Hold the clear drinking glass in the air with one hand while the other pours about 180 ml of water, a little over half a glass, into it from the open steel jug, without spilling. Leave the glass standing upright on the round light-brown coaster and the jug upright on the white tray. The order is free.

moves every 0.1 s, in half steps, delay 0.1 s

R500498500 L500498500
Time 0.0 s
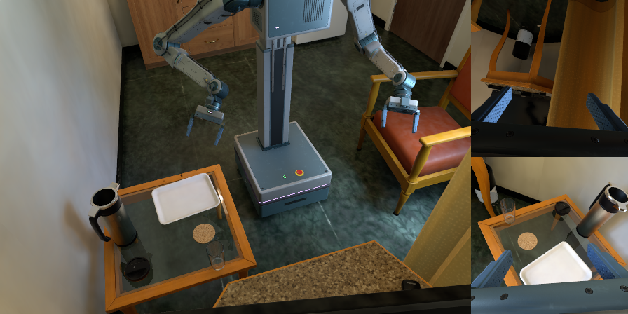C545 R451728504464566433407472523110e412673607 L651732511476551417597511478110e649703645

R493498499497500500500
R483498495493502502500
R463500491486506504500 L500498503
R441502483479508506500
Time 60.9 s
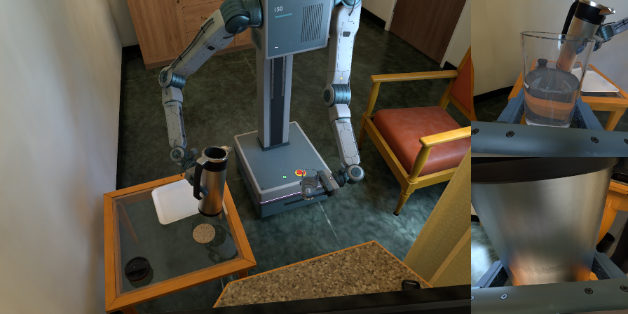C545 R459768476571527435440474424101e414701586 L552773471403511477477500597061e599723563

R405522569513510488500
R405522569515510486500
R408524569515510486500
R410526567513512485500
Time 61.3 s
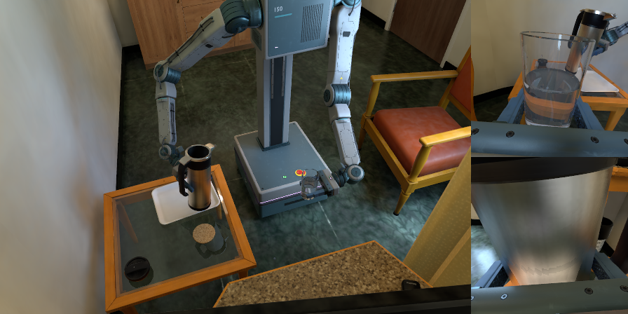C545 R444773486570527434435486426101e410696589 L552773471403511477477500597061e599723563

R410532567513512485500
R412536564512514486500
R420540558509514489500
R434540548507516492500
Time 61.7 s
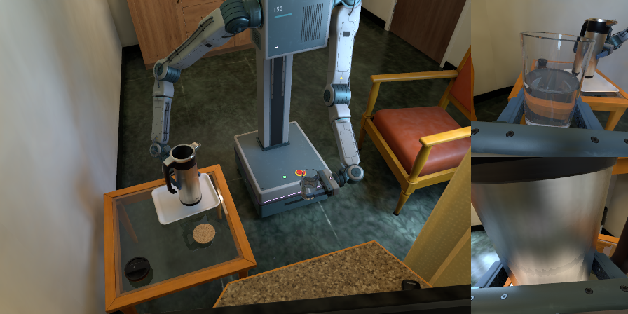C545 R429780496567527431429497430101e411697591 L552773471403511477477500597061e599722563

R454538537504512495500
R469534526501510498500
R484526515
R494520510
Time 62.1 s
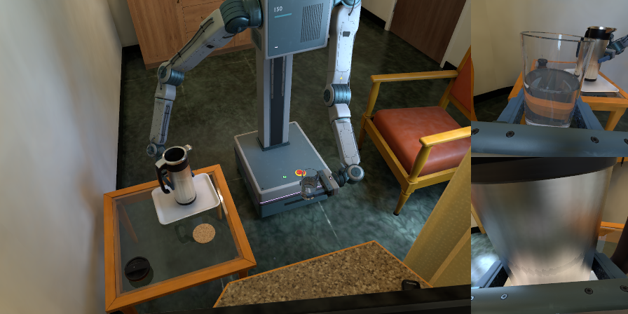C545 R423788500563527427424500435101e415702591 L552773471403511477477500597061e599722563

R499510504
R500504506
hold
hold
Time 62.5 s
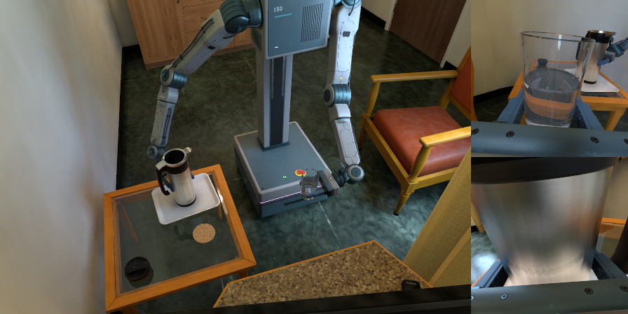C545 R423790501563527427424500435101e417704590 L552773471403511477477500597061e599722563

R500490503
hold
hold
R500492503
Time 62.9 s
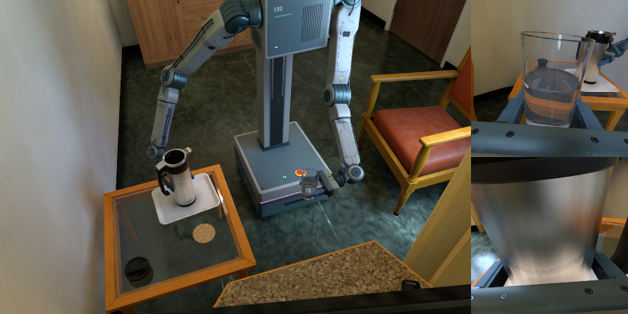C545 R423790501563527427424500435101e417704590 L552773471403511477477500597061e599722563

R500496503
hold
hold
hold
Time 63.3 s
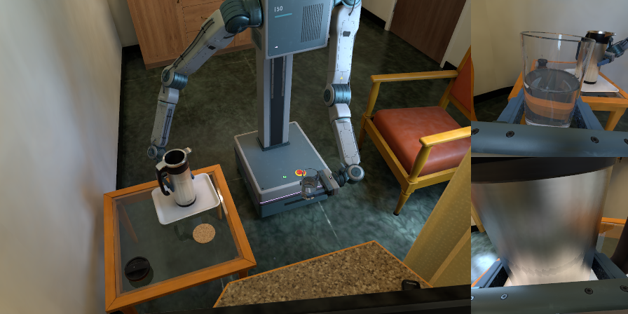C545 R423790501563527427424500435101e417704589 L552773471403511477477500597061e599722563

R500490503
hold
hold
hold
